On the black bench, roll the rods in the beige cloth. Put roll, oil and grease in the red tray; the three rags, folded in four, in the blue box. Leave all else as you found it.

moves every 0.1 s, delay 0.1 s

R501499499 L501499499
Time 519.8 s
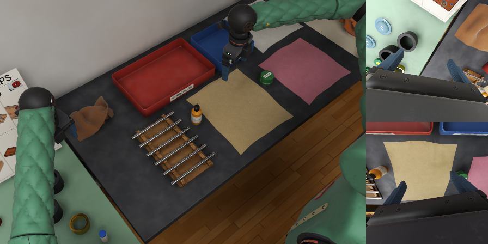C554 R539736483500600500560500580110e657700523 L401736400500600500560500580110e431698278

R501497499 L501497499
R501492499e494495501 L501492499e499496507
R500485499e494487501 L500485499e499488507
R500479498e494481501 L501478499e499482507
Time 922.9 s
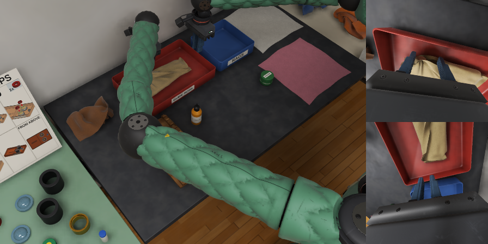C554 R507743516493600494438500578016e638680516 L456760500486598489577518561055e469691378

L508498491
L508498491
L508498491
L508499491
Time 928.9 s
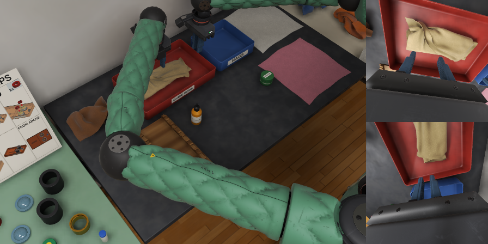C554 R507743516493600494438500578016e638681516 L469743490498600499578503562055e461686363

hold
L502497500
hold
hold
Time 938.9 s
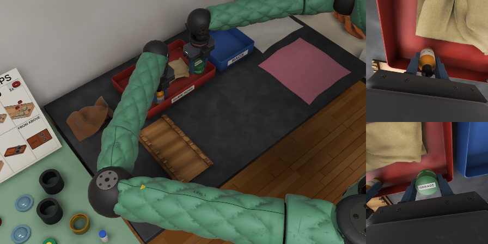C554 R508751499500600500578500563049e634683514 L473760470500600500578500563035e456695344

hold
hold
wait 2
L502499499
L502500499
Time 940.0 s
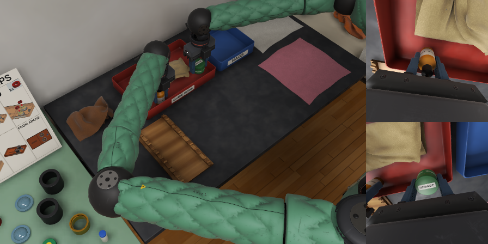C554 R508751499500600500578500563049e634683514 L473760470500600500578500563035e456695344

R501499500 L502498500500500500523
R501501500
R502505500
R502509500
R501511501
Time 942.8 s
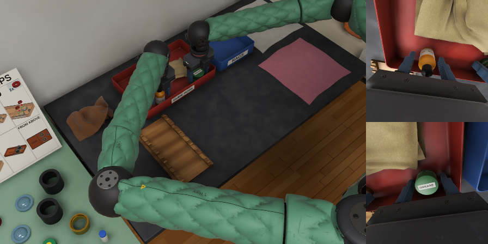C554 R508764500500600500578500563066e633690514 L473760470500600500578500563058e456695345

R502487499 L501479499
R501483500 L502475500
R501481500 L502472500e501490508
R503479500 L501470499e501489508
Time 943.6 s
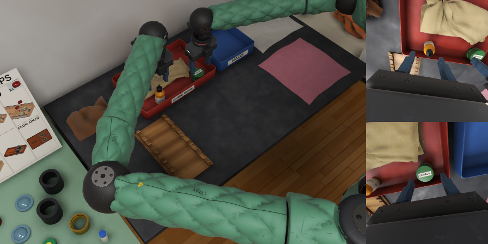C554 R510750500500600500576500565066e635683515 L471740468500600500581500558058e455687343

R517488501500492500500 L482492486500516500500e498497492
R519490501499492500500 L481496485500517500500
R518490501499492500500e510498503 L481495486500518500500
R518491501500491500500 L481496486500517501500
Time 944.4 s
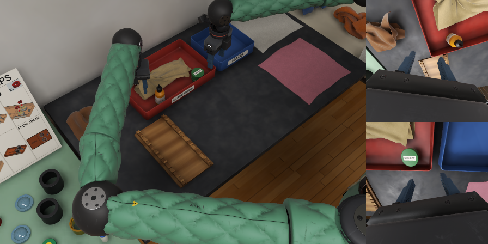C554 R526743501499600500555500584066e652679520 L451737455500600500600500508058e452684328

R519496501500490500500 L478502485500517500500
R519495500500490500500 L478502485500517500500
R519495501500490500500 L477502484500517501500
R518496501500490500500 L478502484500517501500e500501496
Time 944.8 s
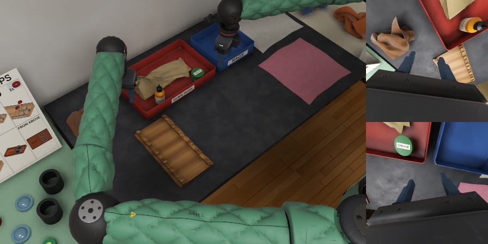C554 R533741501499600500541500591066e659678521 L440739448500600500598500481058e451685321

R518496501500490499500 L478502485500517500500e500501497
R518496500500490500500 L477501485500517500500e500502497
R519497500500489500500 L477502484500517501500e500504497
R519495501500490500500 L479501485500517501500e500502498
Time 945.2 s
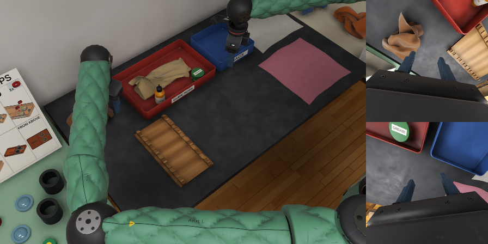C554 R541740501499600500526500596066e666678522 L430740442500600500590500456058e451684316

R519495501500490500500e510499501 L478502484500517500500e500503499
R519496501500489500500 L477503485500517500500e500503501
R519495501500489500500 L476505485500516500500
R520496502500490500500 L476509484500514501500
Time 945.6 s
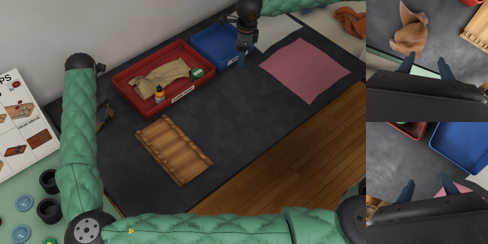C554 R549739502499600500510500599066e674676523 L419743435501600500576500435058e451684311

R519496501500490500500 L478511485500511501500
R518497501500491500500 L480511487500509500500
R516497501500492500500 L483509489500508500500
R512497501500494499500 L489506492500506501500
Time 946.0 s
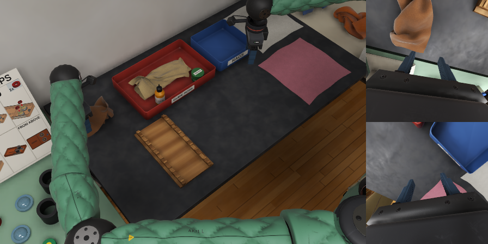C554 R556738502499600500496500600066e682676523 L409748429501600500565500424058e451686309

R507498501 L494503495500503501500
R504499500499499500500 L497501498
hold
hold
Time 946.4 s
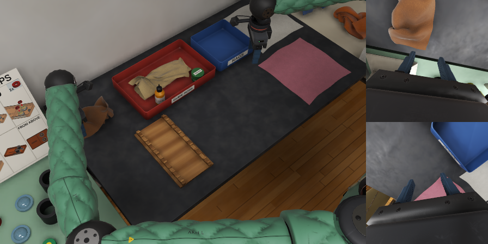C554 R558738503499600500493500600066e683676523 L407750428500600500563500422058e451687308

hold
hold
L502500500500500500493
L501502500
L500507501501500501500
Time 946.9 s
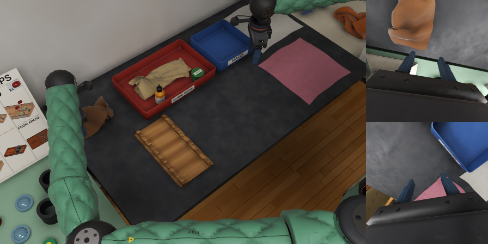C554 R558738502500600500494500600066e683676523 L407750428500600500563500422054e451687308

L499511502501500501493
L499514503501500501500e501506511
L499516503502500502493
L499515502
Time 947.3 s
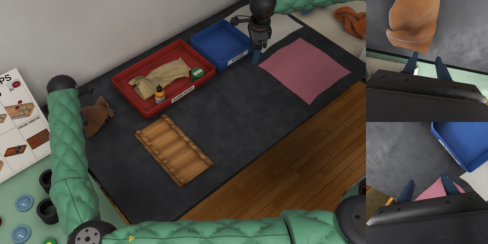C554 R558738503500600500494500600066e683676523 L406756429499600502563502422038e451689309

L500514501501500501493
L501510502
L501508501500500500493
L501507500
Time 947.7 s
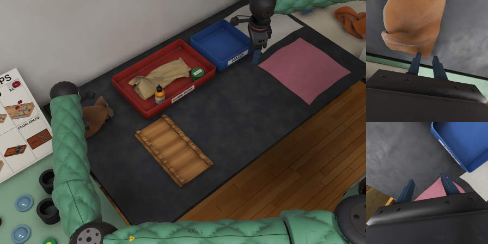C554 R558738503500600500494500600066e683676523 L406763430498600503563504422023e451692310

L501506499
L501505499
L502504499
L502503500
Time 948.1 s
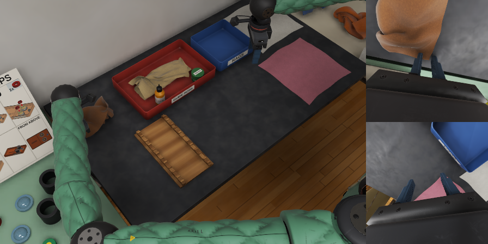C554 R558738503500600500494500600066e683676523 L406766430498600503563503422023e451693310

L501501500
hold
hold
L501499500500500501496
hold
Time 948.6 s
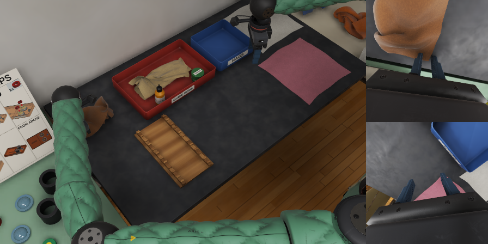C554 R558738503500600500494500600066e683676523 L406767430497600503563504422023e451693310

L501499500500500500500
L501499500500500500496
hold
L502499499500500500496
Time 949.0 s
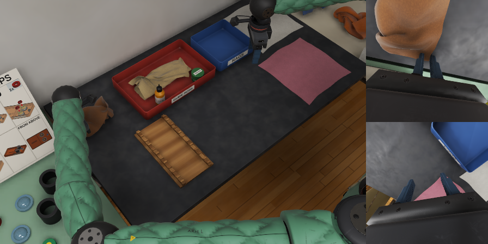C554 R558738503500600500494500600066e683676523 L405767430497600503563504422016e451693310

hold
L501499499500500500497
hold
L502499499500500500497
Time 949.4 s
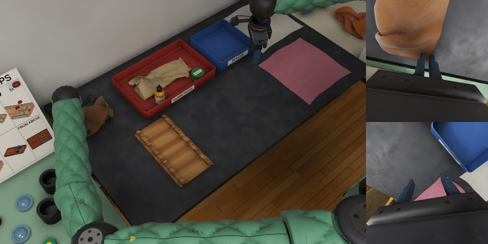C554 R558738503500600500494500600066e683676523 L405767430497600503563505422011e451693310

hold
L501500500
hold
L501500500499500500497
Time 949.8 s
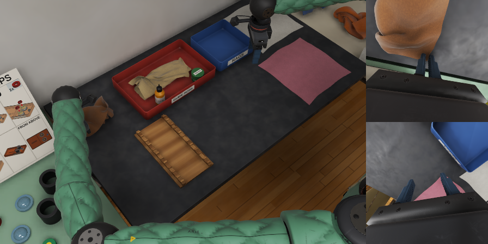C554 R558738503500600500494500600066e683676523 L406767430497600504563505422009e451693310

hold
L501500500500500500500
hold
hold
L500501500
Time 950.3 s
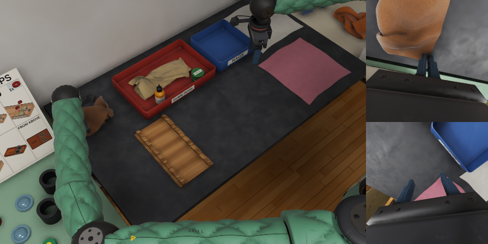C554 R558738503500600500494500600066e683676523 L405767431497600503563504422006e451693310

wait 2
L501501500
hold
L501501500
hold
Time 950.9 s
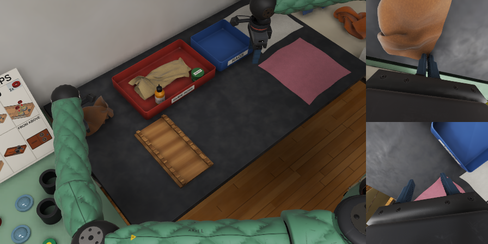C554 R558738502500600500494500600066e683676523 L405767431497600503563504422006e451693311

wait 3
L501500500500500500490
L501499500
L501497499
L502493499
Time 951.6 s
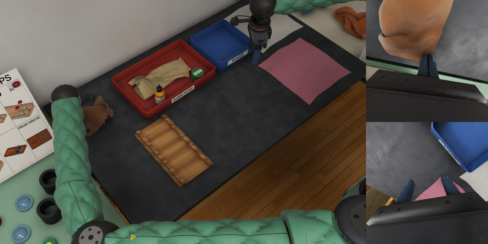C554 R557738503500600500494500600066e683676523 L405767431497600503563504422002e451694311

L502491499
L502489500
L502489500
L503489500499500500500e500497511
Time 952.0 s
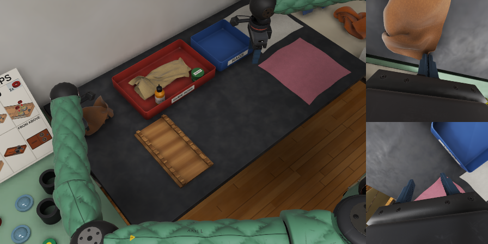C554 R558737502500600500494500600066e683676523 L405764431497600503563504422002e451693310

L503488500499500499500e500497512
L503486501499500499500e500497512
L504484501499500499500
L505482501498500499500
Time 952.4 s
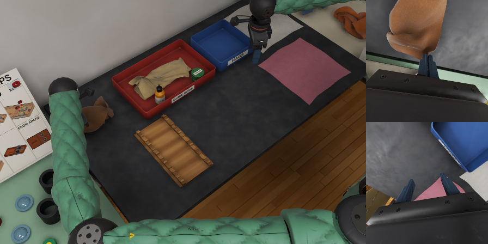C554 R558738503500600500494500600066e683676523 L406759431498600502563503422002e451690311

L505483500498500499500
L504487500
L503490500499500499500
L502493500
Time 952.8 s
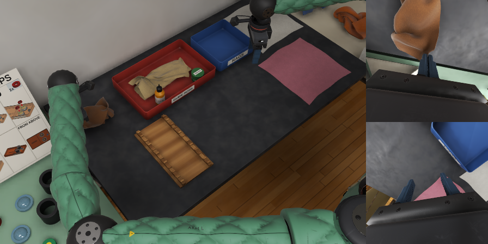C554 R558738503500600500494500600066e683676523 L407753432500600500563500422002e451688311

hold
hold
L502498500
hold
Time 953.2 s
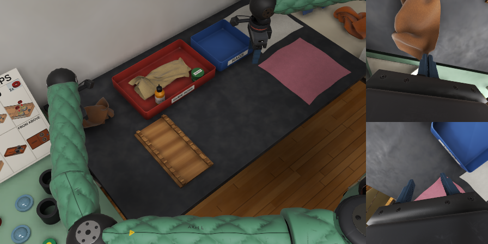C554 R558738503500600500494500600066e683676523 L407752432500600500563499422002e451688312

hold
R501498500500499500484 L502493501
R502498499500499501500 L504487502
R502498498500499502500 L506479503
R503498498499498502500 L508471503
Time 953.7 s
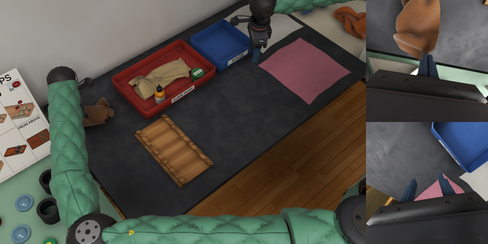C554 R557737502499600500493500600050e683676523 L408750432500600500563500422002e451687312

R504497498498497502500 L509462505
R504497497498497502500 L510458506e500486513
R503497497498497503500 L511457506e500485514
R503497496498496503500 L511456505e500486514
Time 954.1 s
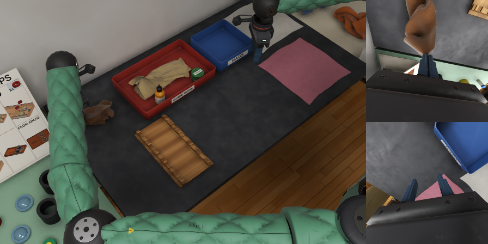C554 R558737502496600497489502599050e686677523 L411735434500600500563500422002e451682313

R504496496498496504500 L512457503e500488514
R504496495497496505500 L512457501e500489512
R505496495497496505500 L512457498e501487509
R505496493497495505500e508508499 L512457495e501485507
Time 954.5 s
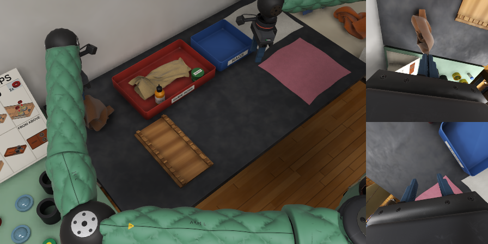C554 R559736500491599493483505598050e690678522 L415717436500600500563500422002e450675314

R505497492496495506500e507507499 L512457493
R505494493496495507500 L513455494
R506498493496494506500 L513460492
R505497493496494506500 L514459492
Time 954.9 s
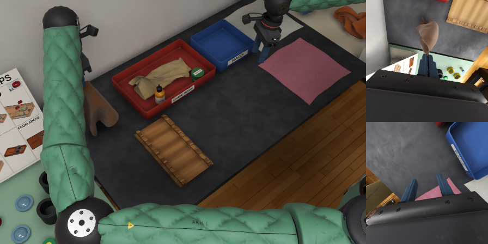C554 R561734497483598487475508596050e696680522 L420699434500600500563500422002e451667312

R505495492496495507500 L516459492
R505496491497495508500 L520462490
R505496491497494508500 L524464487
R505495491496494508500 L528467486e503480496
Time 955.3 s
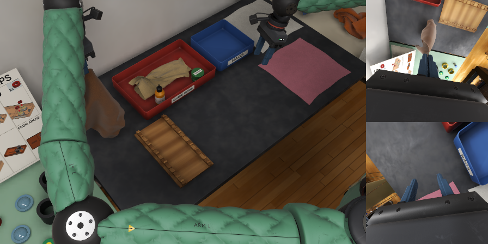C554 R563734493474595480466510593050e703683521 L427682430500600500563500422002e451662310

R505496491496495508500e510509498 L530469486e504477493
R506496491496495508500e511507498 L531470486e504478493
R505495491497494509500 L533472487e504479495
R504496491497494509500 L535474489e503484499
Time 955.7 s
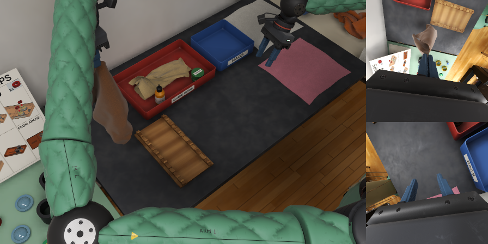C554 R564732490465590473457510590050e709686519 L439669423500600500563500422002e453653303

R505496490496495508500 L538479495e504481501
R505496489497496508500 L540484500e504480505
R505496489497496508500 L542489505e502488512
R505496489497496508500 L543493509e501492517
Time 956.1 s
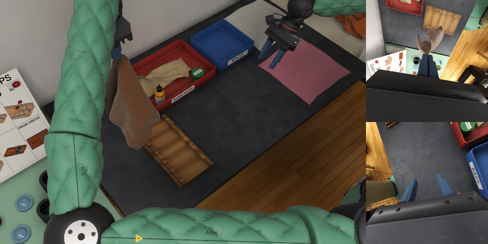C554 R566731485457584466449508586050e716688518 L454660421500600500563500422002e455645300

R504497489498497507500 L543496512
R504497490498497506500 L542497512
R504496490498497507500 L541498512
R504496489498497507500 L541498512e502492524
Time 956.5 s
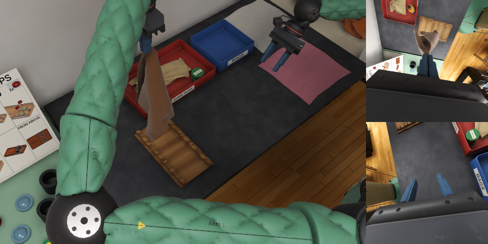C554 R568730481450577461444506582050e721691516 L473659426500600499563500422002e455641306

R504497488497497506500 L542498513e502492525
R504496488497498507500 L540499515e502493528
R503496487497498507500 L540502518e503493532
R502497487497498506500 L538503519e504494533
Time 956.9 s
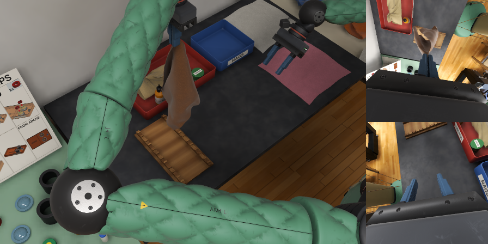C554 R569728476444570456440503580050e725694514 L491659432500600499563500422002e456637315

R501497487496499506500 L537503520e504496534
R502497487496499506500 L535503520e505495534
R502497488497499506500 L532503518e506495532
R501497489497499505500 L528502515e506496529
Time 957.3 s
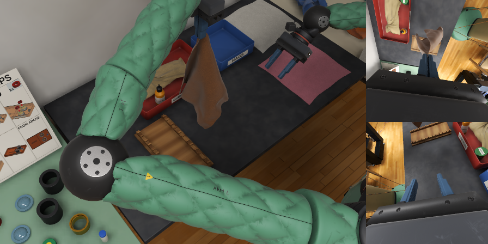C554 R570728470439562451438501578050e729697512 L509661442500600499563499422002e459633331

R500498491498500504500 L520502510
R500498494499500502500 L511501505
L504500501
hold
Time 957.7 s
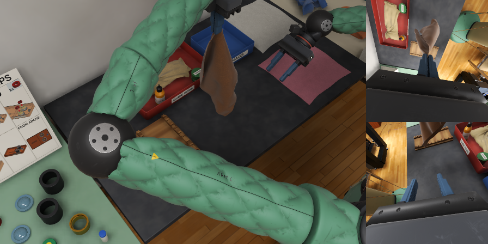C554 R570727468436557449438500578050e730698512 L516662447500600499563500422002e461632336

L500498498
hold
hold
hold
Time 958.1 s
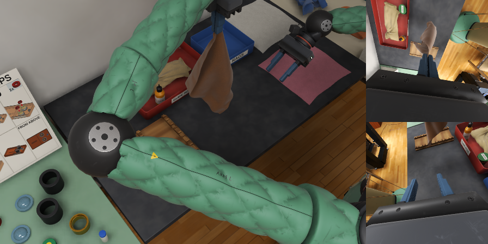C554 R570727468436557449437500578050e730698512 L516662447500600499563500422002e461632336

R499499497 L499499497
L498499496
R499499497
hold
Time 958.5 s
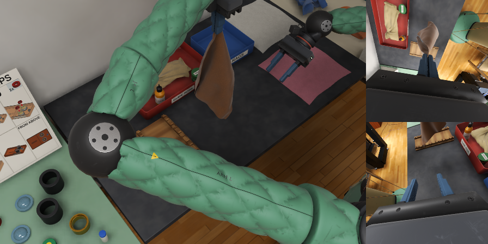C554 R570727467436557449437500578050e730698512 L516662447500600499563500422002e461632336

hold
hold
hold
hold
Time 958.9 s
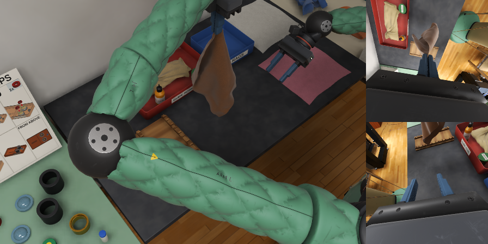C554 R570727467436557449437500578050e730698512 L516662447500600499563500422002e461632336

L500499498
hold
hold
hold
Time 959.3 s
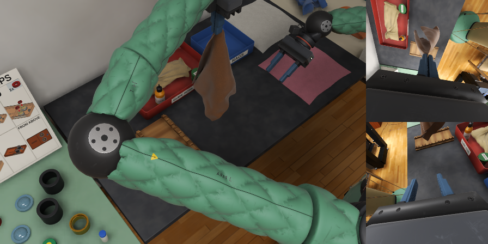C554 R570727467436557449437500578050e730698512 L516662447500600499563500422002e461632336

hold
hold
hold
hold
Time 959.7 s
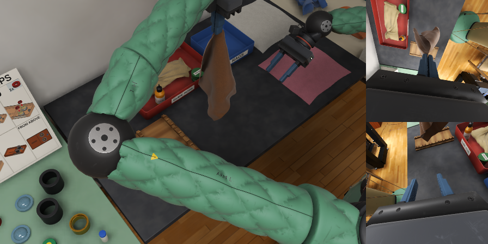C554 R570727467436557449437500578050e730698512 L516662447500600499563500422002e461632336

hold
hold
hold
hold
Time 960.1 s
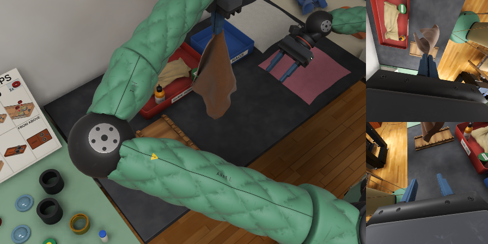C554 R570727467436557449437500578050e730698512 L516662447500600499563500422002e461632336

hold
hold
hold
hold
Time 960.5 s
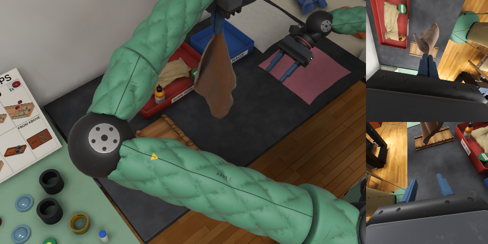C554 R570727467436557449437500578050e730698512 L516662447500600499563500422002e461632336

hold
hold
hold
hold
